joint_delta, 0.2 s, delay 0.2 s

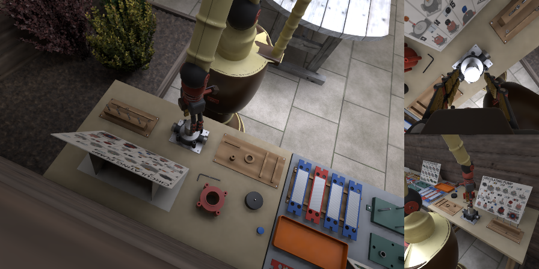R joints 4 -4 39 115 1 29 35, 426 -23 956, 1 1 -100, -64 -77 -1, 68. Torso joints 256. Base. Camera 827 124 1756, -41 -9 -91, -39 92 8

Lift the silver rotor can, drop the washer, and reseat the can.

R500501501501492501508500 B500500500
